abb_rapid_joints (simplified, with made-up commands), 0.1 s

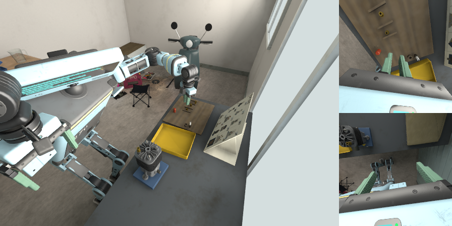R joints 28 131 47 115 -37 99 -130, 336 -272 1125, 0 0 -100, 0 -100 0, 110. L joints 142 63 -105 96 98 -90 77, 530 399 876, 0 0 -100, 72 -70 0, 19. Torso joints 296. Base. Camera 677 -371 1484, -24 70 -67, 95 33 0
T_ROB_R: MoveAbsJ [28.0,131.0,46.8,114.9,-36.7,98.9,-130.5], v10, fine, tool0;
T_ROB_R: g_MoveTo 110.0;
T_ROB_L: MoveAbsJ [142.4,62.8,-105.4,95.6,98.4,-90.4,77.5], v10, fine, tool0;
T_ROB_L: g_MoveTo 19.3;
Set_torso [295.8];
Set_base [0.0,0.0,0.0];

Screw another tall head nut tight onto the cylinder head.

T_ROB_R: MoveAbsJ [27.8,130.9,46.7,115.2,-36.9,98.6,-130.4], v20, fine, tool0;
T_ROB_L: MoveAbsJ [142.0,65.0,-108.2,90.5,97.7,-88.4,79.4], v300, fine, tool0;
Set_torso [298.5];
Set_base [0.0,0.1,0.0];
